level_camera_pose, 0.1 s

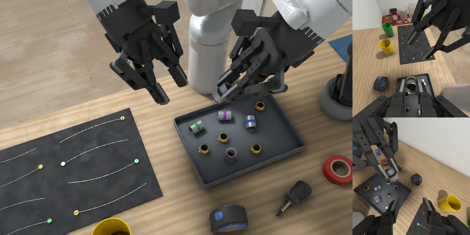R -21 425 329, 50 70 -50, -57 -17 -80, 47. L 86 425 327, -61 77 -16, -22 3 98, 22. Camera 664, -2 85 53, 100 2 0
R495606332550570450443483420047 L522606332439577484478503598022

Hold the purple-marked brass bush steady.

R497608333556569453455477414042 L522604333434574486485505599000
